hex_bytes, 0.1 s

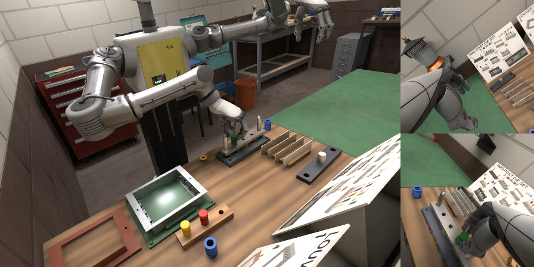R 66 437 666, 1 100 2, 90 0 -43, 24, tips 15 29 134, 26 69 136, 7 69 135, -11 46 61. L 358 171 815, 0 100 0, -59 0 81, 66, tips 12 -10 134, 25 -92 136, 6 -92 136, -11 -44 71. Base. Camera 534, -7 53 85, 99 13 0

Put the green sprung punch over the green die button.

76A7A475B8037FF8399BF8008008008008008008008008008007F08137FC7FF8028008008005E0800800800800800800800800800800800800800800800
